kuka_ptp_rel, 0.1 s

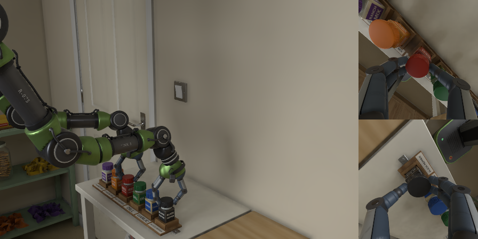R joints -2 21 67 -18 -63 -141, 617 -215 952, -14 9 -98, -84 52 17, 40, tips 0 -28 145, 12 28 146, -12 29 146. L joints -17 26 59 20 -60 139, 617 40 951, -10 12 -99, 62 -77 -16, 40, tips 0 28 145, 12 -29 146, -12 -29 146. Torso joints 832. Base. Camera -120 -1217 1596, 60 75 -27, 78 -62 -1

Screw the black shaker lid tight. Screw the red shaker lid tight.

R: PTP_REL {A1 -0.36, A2 0.71, A3 -1.20, A4 -3.05, A5 -3.51, A6 9.68}
R: GRIP(24.9)
L: PTP_REL {A1 0.38, A2 0.91, A3 -1.51, A4 3.14, A5 -3.68, A6 -10.03}
L: GRIP(24.8)
